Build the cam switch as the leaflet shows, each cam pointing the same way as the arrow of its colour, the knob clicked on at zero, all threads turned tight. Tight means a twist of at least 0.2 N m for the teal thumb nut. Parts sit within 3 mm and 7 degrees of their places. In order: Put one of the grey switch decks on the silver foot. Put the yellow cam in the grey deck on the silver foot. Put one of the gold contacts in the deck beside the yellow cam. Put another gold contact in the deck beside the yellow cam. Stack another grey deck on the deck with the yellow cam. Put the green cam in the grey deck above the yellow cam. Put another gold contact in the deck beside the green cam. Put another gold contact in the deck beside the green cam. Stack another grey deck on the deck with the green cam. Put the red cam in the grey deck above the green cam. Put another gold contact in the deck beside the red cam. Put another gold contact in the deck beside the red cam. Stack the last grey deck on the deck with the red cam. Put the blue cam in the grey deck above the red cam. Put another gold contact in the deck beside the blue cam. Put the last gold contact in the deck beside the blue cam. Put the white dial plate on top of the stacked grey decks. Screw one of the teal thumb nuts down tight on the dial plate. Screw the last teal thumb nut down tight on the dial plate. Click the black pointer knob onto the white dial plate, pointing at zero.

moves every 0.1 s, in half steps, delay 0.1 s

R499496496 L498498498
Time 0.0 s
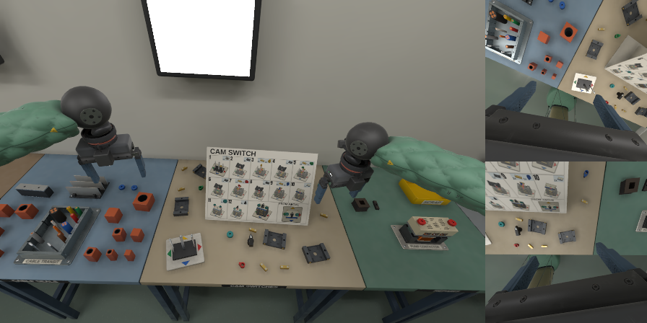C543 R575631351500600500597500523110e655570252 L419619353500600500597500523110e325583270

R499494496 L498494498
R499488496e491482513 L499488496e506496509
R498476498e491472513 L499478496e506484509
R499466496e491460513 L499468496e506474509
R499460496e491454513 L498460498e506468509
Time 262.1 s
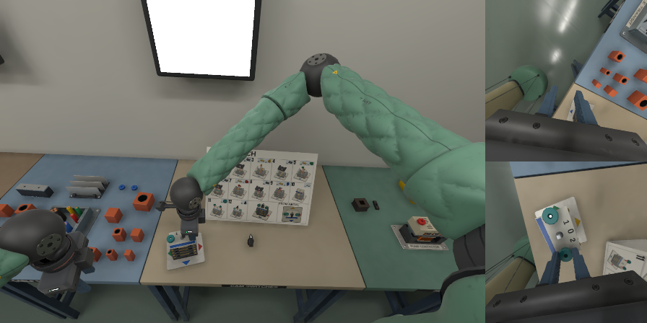C543 R466674341497600499487500599024e559558404 L413648296500600500475500597033e376556181

hold
hold
R504500499501546496500
R504500499501592494500e490524498
R503500496499612496500
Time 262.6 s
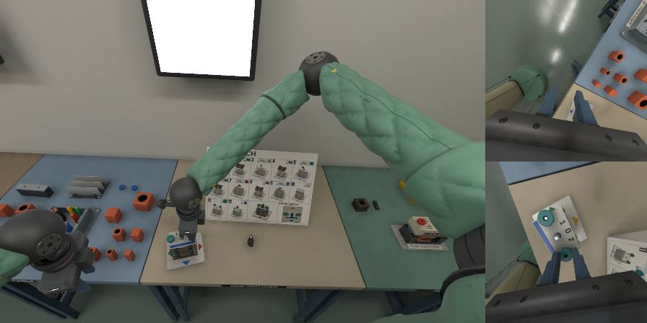C543 R466674341499600500517500599024e558560404 L413648296500600500475500597033e376556181

R503500496498616498500e496526499
R503500496500616500500
R503500496500618500500
R500500498498616500500e502532500
R500500498498614500500
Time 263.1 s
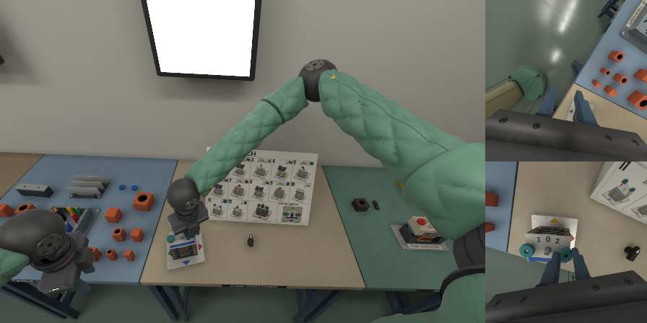C543 R465674341500600500593500537024e560565404 L413648296500600500475500597033e376556181

R500500498500616502500
R500500498500616502500e506532501
R500500500500616500500
R500500500500616500500
R500500500500614502500e506534499
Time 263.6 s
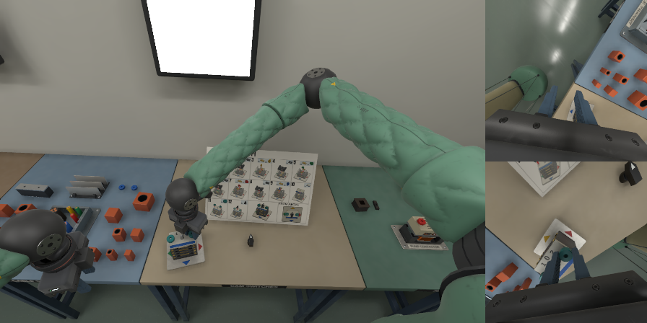C543 R465674341501600500580500439024e562571405 L413648296500600500475500597033e376556180

R500500500500618502500
R500500502500616502500
R500500502500616502500e506532499
R502500502500614500500
R502500502502618500500
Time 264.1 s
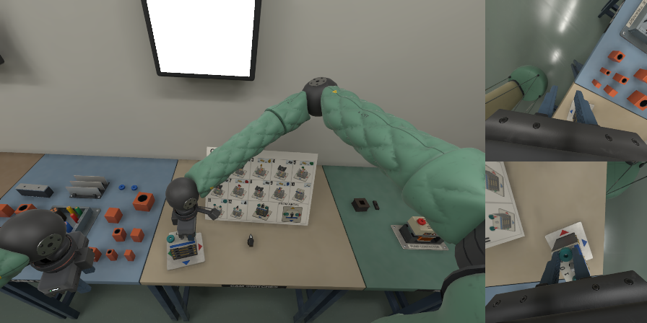C543 R465674341501600500489500401024e565578405 L413648296500600500475500597033e376556180

R502500502502616502500e507534497
R502500502500616502500
R504500503500618500500e509532498
R504500503500618500500
R504500503502616500500
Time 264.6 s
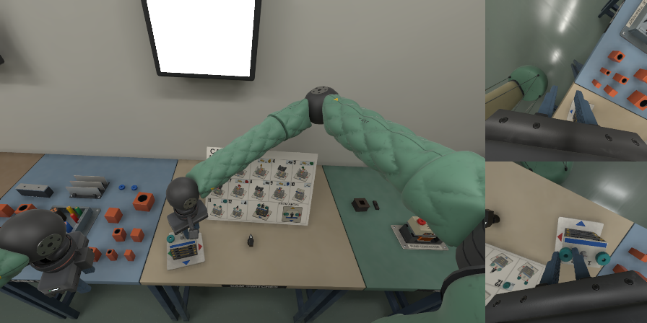C543 R465674341500600500409500459024e569585405 L413648296500600500475500597033e376556181

R504500501502616500500e505536495
R506500501500614500500
R506500501500608500500e505530495
R504500501500572500500
hold
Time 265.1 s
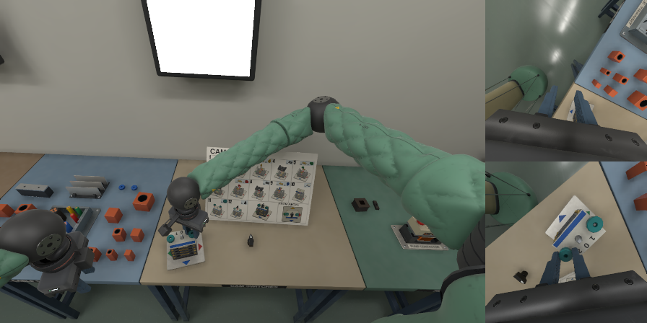C543 R465674342500600500411500546024e572592404 L413648296500600500475500597033e376556181

hold
hold
R504500501502500500510
R504500501502500500509
hold
hold
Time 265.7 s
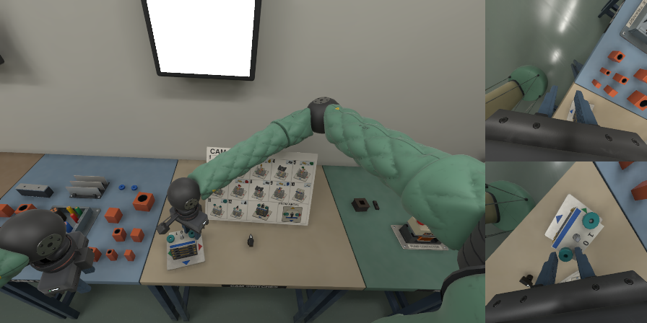C543 R465675342500600500412500548033e572592404 L413648296500600500475500597033e376556181

R502496498500476500500
R501496496500430500500
R501496494500396500500e481472502
R501496496500382500500
R502496498500384500500
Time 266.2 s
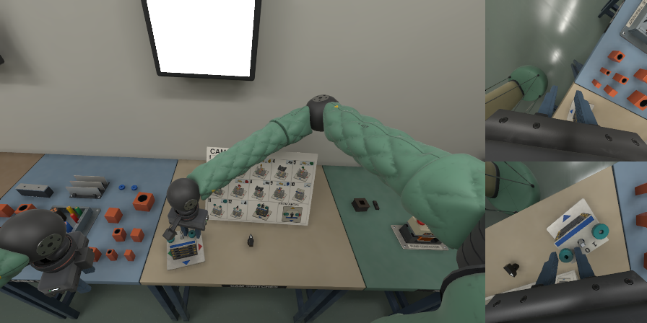C543 R465674341500600500400500497033e569587405 L413648296500600500475500597033e376556180

R504498501500384500500e487476502
R504498501500382500500
R502496500500382500500e484472501
R504498499500382500500
R502496500500384500500
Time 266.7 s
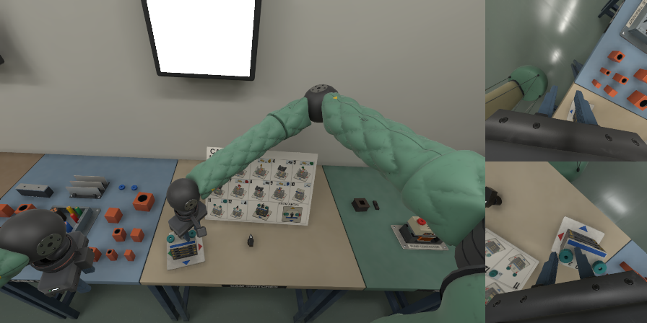C543 R465674341500600500453500412033e567580405 L413648296500600500475500597033e376556181

R502496498500382500500e482474498
R502496500500382500500
R504498499500380500500
R504498499500382500500e482480497
R502496500500382500500
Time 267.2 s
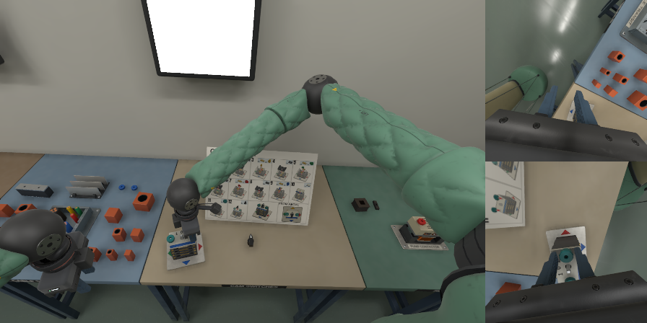C543 R465674341500600500554500416033e564573405 L413648296500600500475500597033e376556181

R502496500500382500500
R502498500500382500500e482480497
R504498499500380500500
R504498499500384500500
R504498499500384498500e479484494
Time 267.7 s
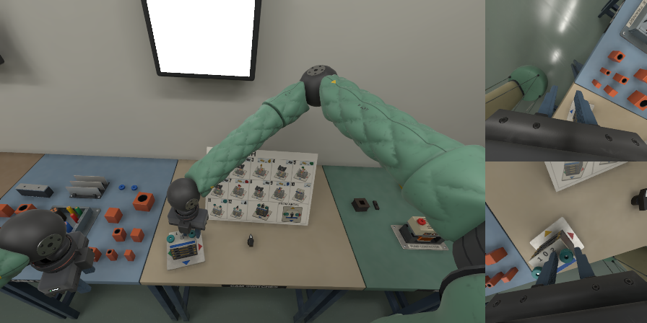C543 R465674341500600500600500506033e561567405 L413648296500600500475500597033e376556180

R502498500500384500500
R502496500500380500500e481480494 Le499504514
R504500499500384500500
R502496500500382500500e483484495
R502496500500382500500
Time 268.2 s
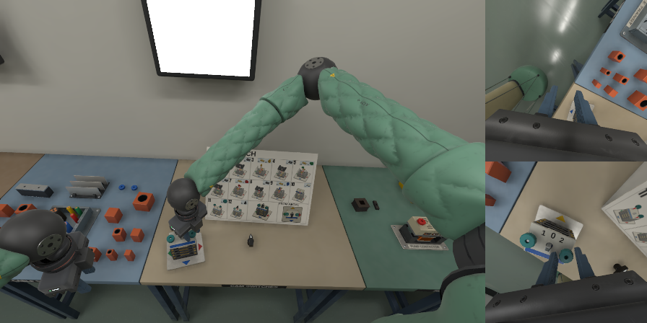C543 R465674341500600500545500589033e558561404 L413648296500600500475500597033e376556181

R504496501500382500500e479484492
R504498499500408500487
R502496498500450500500
hold
hold
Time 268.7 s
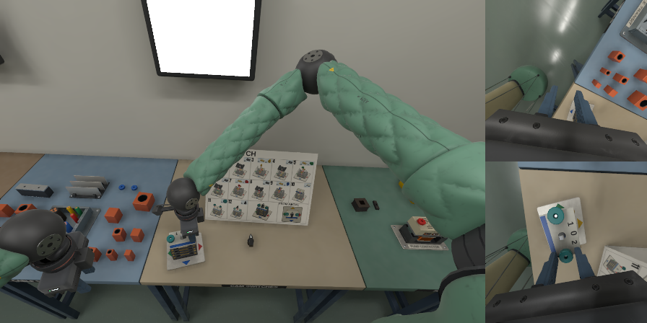C543 R465674341500600500472500596024e556557403 L413648296500600500475500597033e376556180

R504498501
hold
R504498501500524500500
R504498501500568500500
R504498501500600500500e498524500
R504498501500612500500
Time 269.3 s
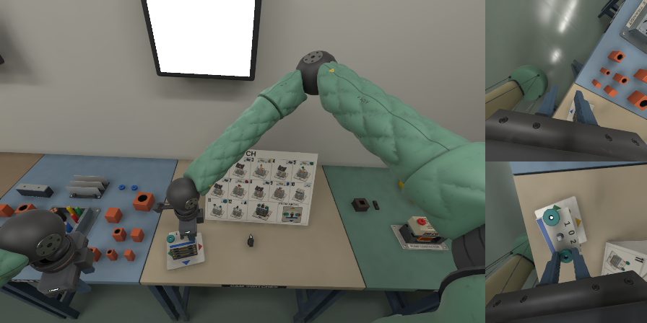C543 R465674341500600500503500600024e558559404 L413648296500600500475500597033e376556181

R504498501500614500500
R504498499500614500500e502530500
R504498499500612500500
R502498498500616500500
R502498498500616500500e502528500
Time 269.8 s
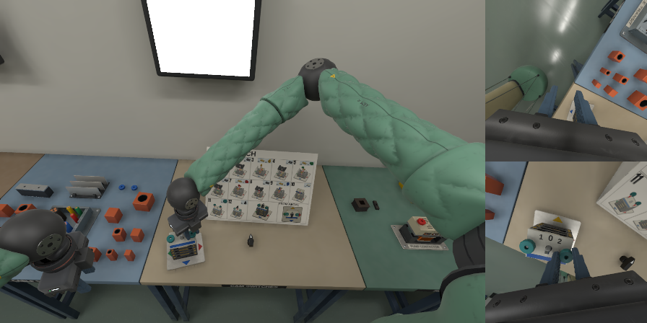C543 R465674341500600500587500550024e561565405 L413648296500600500475500597033e376555181

R502498498500612500500
R502498498500616500500
R502498498500612500500e504526501
R502498498500616500500
R502498498500614500500
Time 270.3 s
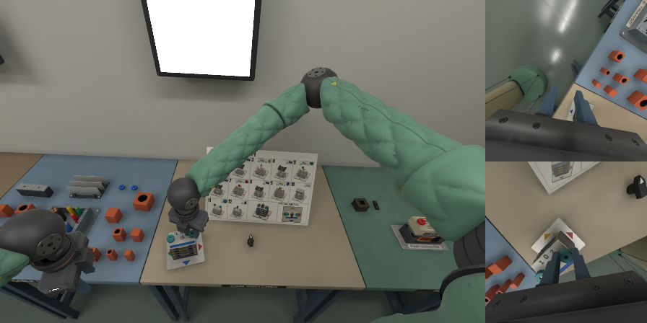C543 R465674341500600500588500452024e563571405 L413648296500600500475500597033e376555181

R502498498500614500500e502530498
R502498498500614500500
R502498498500612500500
R502498500500614500500e506530499
R502498500500616500500
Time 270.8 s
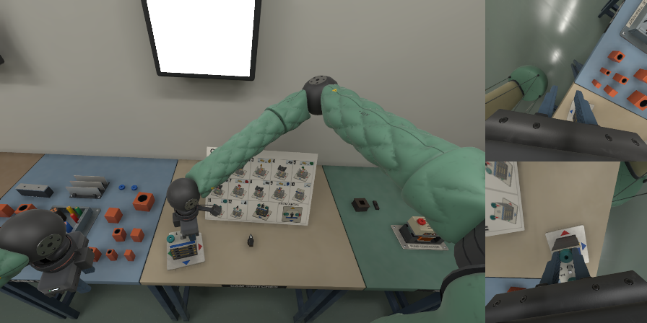C543 R465674341500600500506500400024e566578405 L413648296500600500475500597033e376555180

R502498500500616500500
R502500500500612500500e503532496
R502500500500616500500
R502500500500616500500
R502500500500614500500e501534494
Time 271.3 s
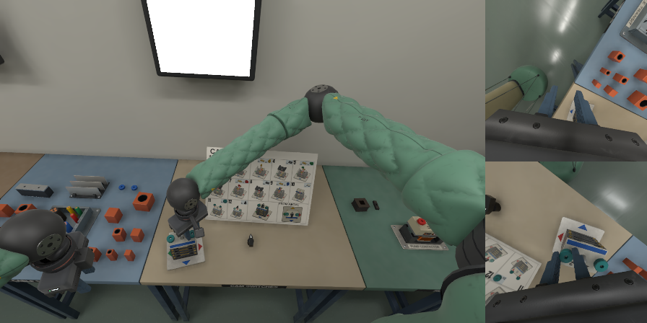C543 R465674341500600500417500444024e569585405 L413648296500600500475500597033e376555181

R502500500500614500500
R502500500500614500500
R502500500500616500500e503532495
R502500500500602500500
R502498500500562500500
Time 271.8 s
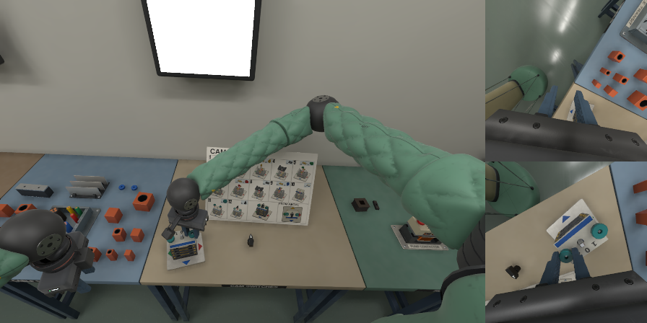C543 R465674341500600500409500541024e571592404 L413648296500600500475500597033e376555181

hold
hold
R504498501500500500510
R504498501500500500509
hold
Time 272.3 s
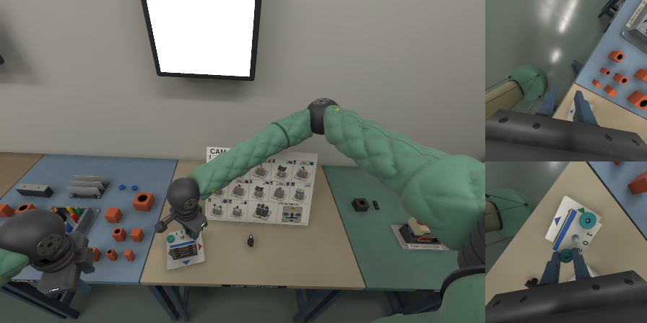C543 R465674341500600500417500556029e572593404 L413648296500600500475500597033e376555181

hold
R502498498500498500500
R502498498500466500500
R502498498500420500500
R502496498502392500500e483472503
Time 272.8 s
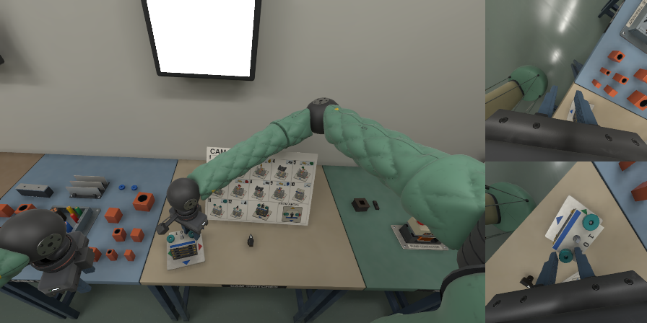C543 R465675341500600500405500532033e571592404 L413648296500600500475500597033e376555181

R504496499502384500500
R502496500500382500500e483468503
R502498500500382500500
R504498501500380500500e482470500
R504496499500380500500
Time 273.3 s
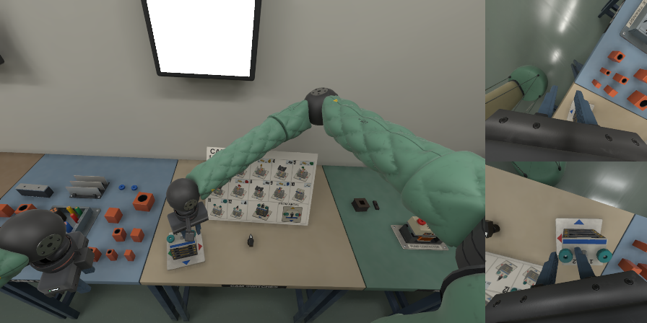C543 R465675341500600500424500434033e568583405 L413648296500600500475500597033e376555181

R504496501500382500500
R502498500500382500500e484480499
R504498501500382500500
R502496498500380500500e482474498
R502496498500380500500
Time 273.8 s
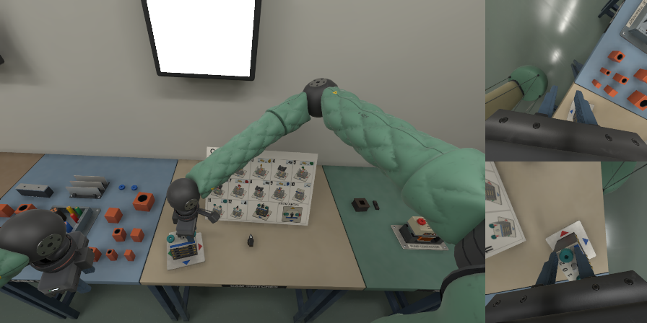C543 R465675341500600500521500402033e565576405 L413648296500600500475500597033e376555181

R502496498500382500500e478476496
R504498499500384500500
R504498501500382500500
R502498500500382500500e482480497
R502498500500382500500
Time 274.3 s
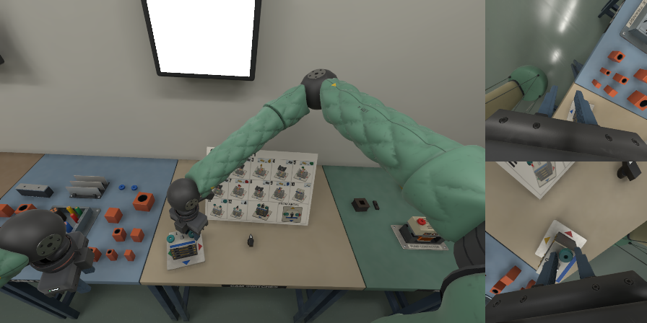C543 R465675341500600500595500470033e562569405 L413648296500600500475500597033e376555181

R504496499500382500500
R504496499500382500500e481482494
R504498501500384500500
R502496500500382500500
R504498499500382498500e481486494
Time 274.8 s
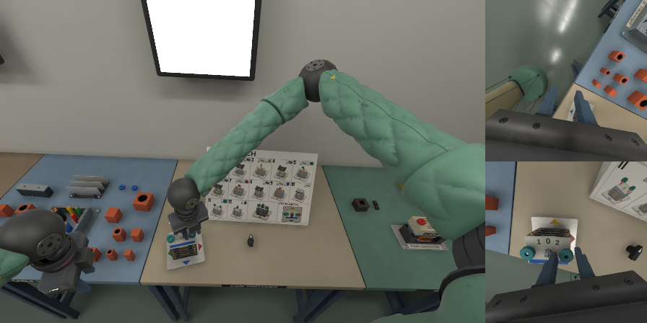C543 R465675341500600500573500569033e560563404 L413648296500600500475500597033e376556181

R502498498500384500500
R502498500500382500500e481478494
R504498501500382500487
R502496500502416500500
R502498498500460500500
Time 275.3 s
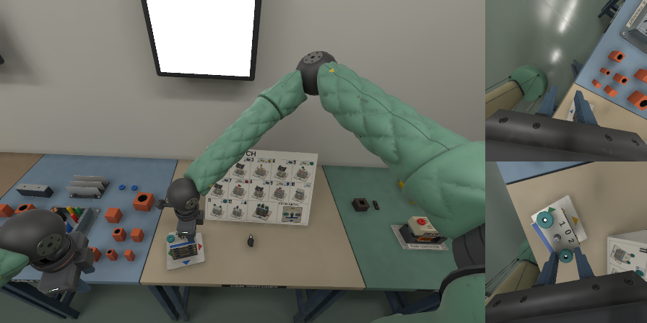C543 R465675341500600500484500599024e557558403 L413648296500600500475500597033e376556181

hold
hold
R502498498500534500500
R502498498500580500500
R502498498500610500500e504524503
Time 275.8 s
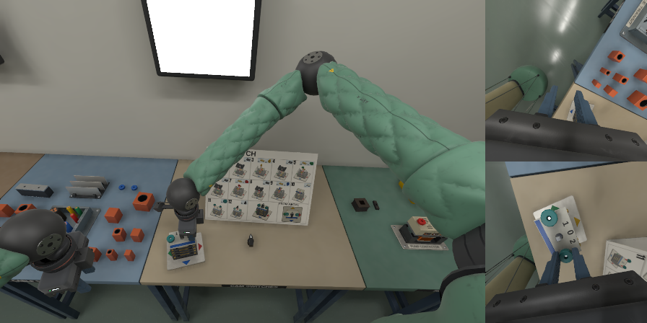C543 R465675341500600500506500600024e557559404 L413648296500600500475500597033e376556181

R502498498500618502500
R502498498500618502500
R502498498500618500500e502532500
R502498498500620500500
R502498498500620502500e506530501
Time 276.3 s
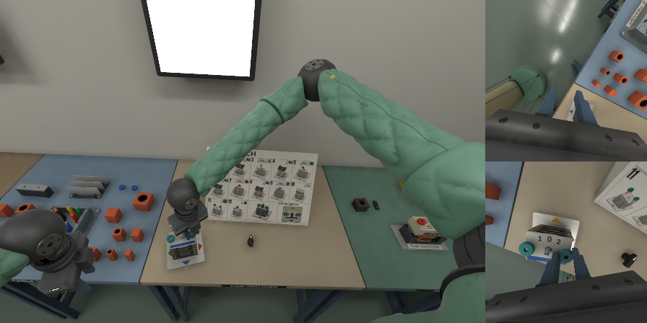C543 R465675341501600501590499544024e560565404 L413648296500600500475500597033e376556180

R502498498500618502500
R502498498500620502500e508532502
R502498498500618502500
R502498498500618502500e502530498
R502498498500618502500
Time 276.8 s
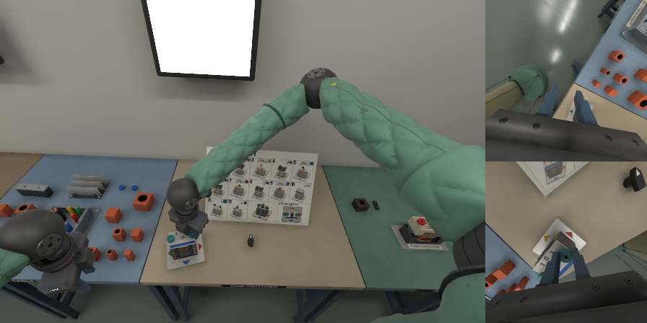C543 R465675341500600500582500443024e563571405 L413648296500600500475500597033e376556180

R502498498500618502500e506532499
R502498498500620500500
R502498498500618500500e504532499
R502498498500620502500
R502498498500618502500e505534497
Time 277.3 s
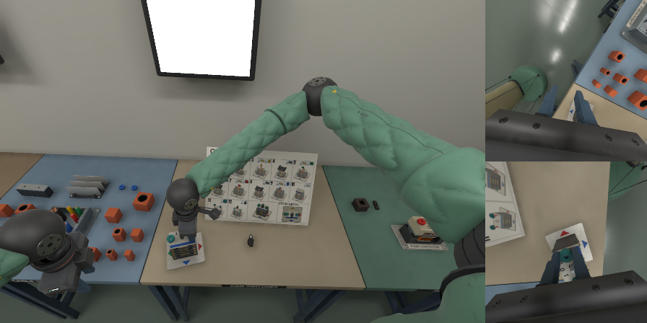C543 R465675341500600501490501400024e566578405 L413648296500600500475500597033e376556180

R502498498500616502500
R502498498500618502500e505530497
R502498498500618502500
R502498498498616502500
R502498498498618502500e507536495
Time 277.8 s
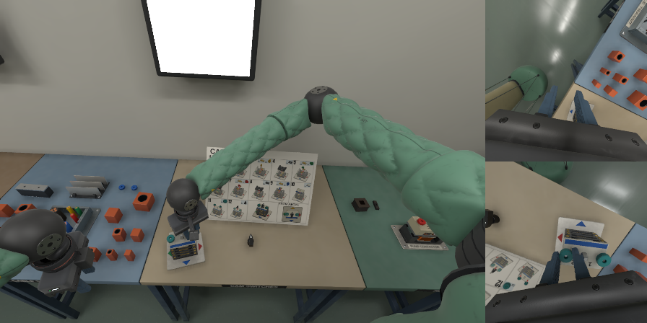C543 R465675341500600500409501460024e569586405 L413648296500600500475500597033e376555180

R502498498500616502500
R502498498500620500500
R502498498500616500500e504538493
R502498498500582502500
R502498498500540502500
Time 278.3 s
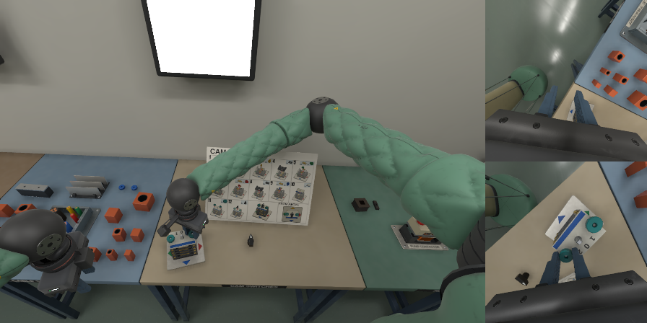C543 R465675341500600500415500552024e571593404 L413648296500600500475500597033e376555180

hold
hold
R502498498500500500510
R502498498500500500508
hold
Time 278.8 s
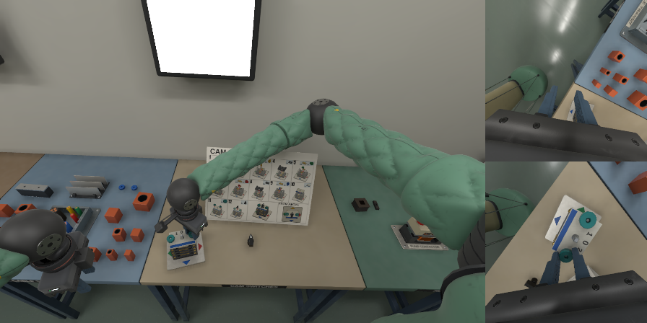C543 R465675341500600500417500556032e571593404 L413648296500600500475500597033e376555181

hold
R502498500500498500500
R504498501500466500500
R504496501500422500500e485480501
R504496499500392500500
R502496498500384500500e481470502
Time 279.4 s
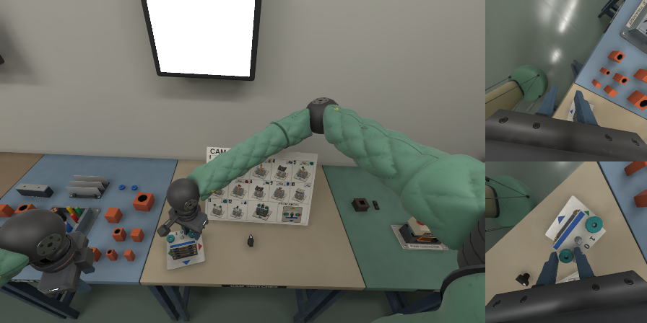C543 R465675341500600500403500523032e570590404 L413648296500600500475500597033e376555181

R502498498500384500500
R502496500500380502500e484472501
R504498501500380500500
R504496501500382500500e484470501
R504498499500382500500
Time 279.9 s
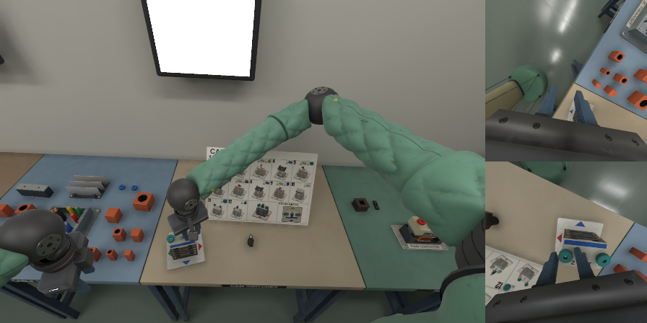C543 R465675341500600500432500426032e567582405 L413648296500600500475500597033e376555181

R502496500500384500500
R502498500500382500500e482476498
R502498500500380500500
R502496498500382500500
R504498499500382500500e480478496
